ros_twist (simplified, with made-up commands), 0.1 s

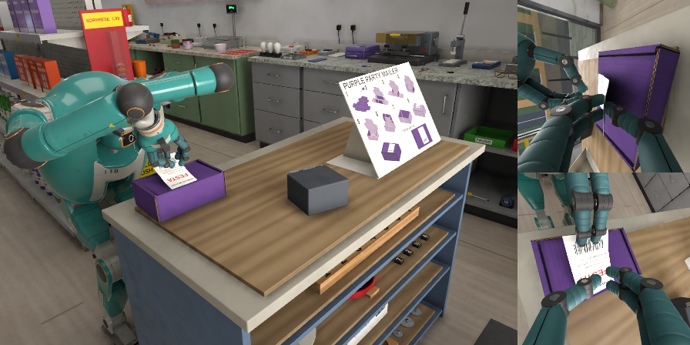R 573 -86 148, -30 52 -80, 42 83 38, 5, tips 0 -12 145, 12 11 146, -12 10 147. L 498 -72 136, 81 -13 -57, -56 8 -82, 0, tips 0 7 144, 12 -6 146, -12 -5 146. Base. Camera 1350 -628 513, -62 68 -41, 75 66 -5

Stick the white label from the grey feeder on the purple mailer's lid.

right_twist: {linear: {x: -0.003, y: 0.042, z: -0.014}, angular: {x: 0.00, y: 0.00, z: 0.00}}
right_gripper: {position: 0.005}
right_thumb: {thumb_x: 0.000, thumb_y: 0.000, thumb_z: 0.000}
right_index: {index_x: 0.000, index_y: 0.000, index_z: 0.000}
right_middle: {middle_x: 0.000, middle_y: 0.000, middle_z: 0.000}
left_twist: {linear: {x: -0.015, y: 0.005, z: -0.069}, angular: {x: 0.00, y: 0.00, z: 0.00}}
left_gripper: {position: 0.000}
left_thumb: {thumb_x: 0.000, thumb_y: 0.000, thumb_z: 0.000}
left_index: {index_x: 0.000, index_y: 0.000, index_z: 0.000}
left_middle: {middle_x: 0.000, middle_y: 0.000, middle_z: 0.000}
cmd_vel: {linear: {x: 0.000, y: 0.000}, angular: {z: 0.00}}
